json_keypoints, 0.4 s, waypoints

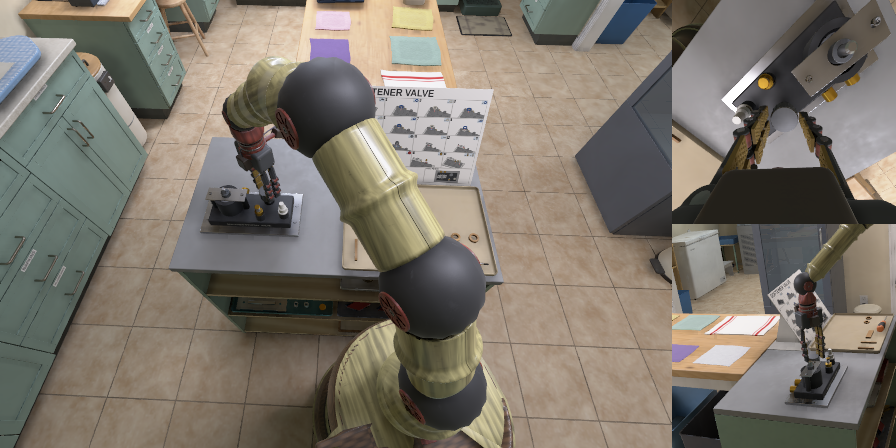R 655 179 103, -1 0 -100, 87 50 -1, 49. Camera 44 172 861, 49 -17 -86, -32 -95 0
{"arm": {"points": [655.5, 179.2, 223.1, 624.7, 161.6, 103.4, 685.0, 196.0, 102.9]}}

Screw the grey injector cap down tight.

{"arm": {"points": [655.8, 179.2, 223.5, 650.6, 144.5, 103.6, 660.4, 213.3, 103.4]}}
